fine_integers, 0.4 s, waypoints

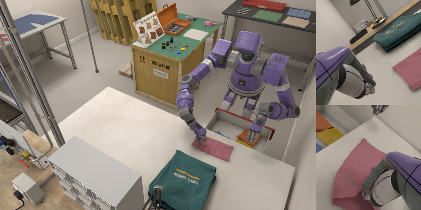R 580 -70 845, 0 1 -100, -6 100 1, 0, tips 16 43 122, 21 57 125, 4 55 123, -13 53 122. L 468 212 903, 37 0 -93, -93 1 -37, 0, tips 14 -43 124, 21 -52 126, 4 -51 125, -13 -51 122. Base. Camera 1580 289 2067, -62 -42 -67, -55 83 -2
57999,-6974,84463,1008,-31396,-84,0,1606,4345,12181,2114,5673,12463,392,5478,12337,-1252,5281,12182,46794,21240,90341,-20039,20213,-3914,0,1449,-4251,12426,2147,-5209,12610,381,-5121,12526,-1258,-5071,12169,0,0,0

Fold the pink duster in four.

59485,-6928,84911,1646,-31368,-74,0,1691,5312,11788,2044,4887,12247,399,5373,12285,-1252,5342,12182,46811,21192,90273,-20088,20239,-3829,0,1551,-4589,12329,2089,-4891,12475,385,-5083,12509,-1259,-5064,12170,-20,-25,0
